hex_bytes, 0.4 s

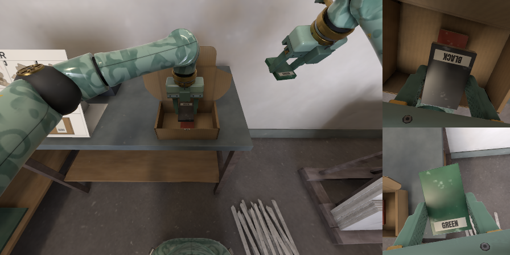R 271 223 403, -9 89 45, 99 2 16, 55. L -19 369 371, 0 100 -2, 100 0 1, 54. Base. Head 0 52. Camera 466, 0 78 62, 100 0 0

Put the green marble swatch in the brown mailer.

60D5B59B9764770901987837853AF9800800800998800800800800800
